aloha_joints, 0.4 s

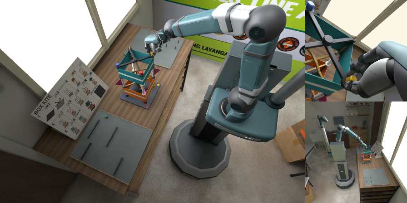R joints 108 7 118 17 0, -84 -486 351, 0 -1 -100, -32 -95 1, 7, tips 15 34 124, 24 55 125, 6 57 126. Torso joints 698. Base. Camera 547 -184 1076, -43 -22 -88, -40 92 -3
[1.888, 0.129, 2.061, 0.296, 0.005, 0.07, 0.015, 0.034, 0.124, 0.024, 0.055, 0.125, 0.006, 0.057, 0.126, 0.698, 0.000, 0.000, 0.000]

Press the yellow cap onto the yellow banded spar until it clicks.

[1.888, 0.142, 2.071, 0.273, 0.005, 0.00, 0.017, 0.050, 0.119, 0.022, 0.047, 0.122, 0.006, 0.049, 0.121, 0.698, 0.000, 0.000, 0.000]
